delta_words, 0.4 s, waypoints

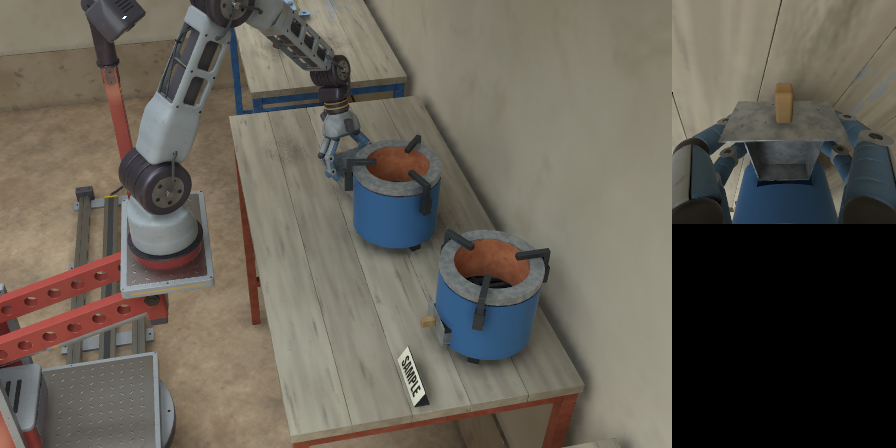R 26 1145 1650, 18 95 -27, 84 -1 54, 82, tips 18 -49 147, 18 49 146, -18 48 147, -18 -49 147. Base. Camera 1205, 0 63 78, 100 1 0

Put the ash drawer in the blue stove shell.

R right 21 down 1 near 35 tipaway 0 close 15t500526497i500456490m500458491r500544491 B500500500
